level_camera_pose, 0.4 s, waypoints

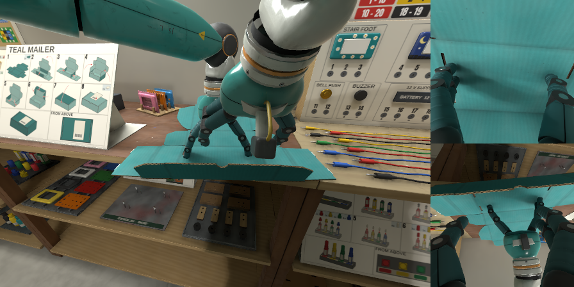R 47 124 253, -3 80 59, -100 -6 2, 111, tips 0 -65 146, 12 64 147, -12 63 147. L 6 216 350, 0 100 1, 100 0 -1, 126, tips 0 79 143, 12 -78 144, -12 -78 144. Base. Head 3 29. Camera 1070, 0 48 88, 100 0 0
R512531313497580559400494502111t500500500i500500500m500500500 L502554337500600501600500499126t500500500i500500500m500500500 B500500500 E500500

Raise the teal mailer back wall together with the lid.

R512548329496580559400494502112m500501500 L501556337499600502600501499126t500497501i500503501m500505502
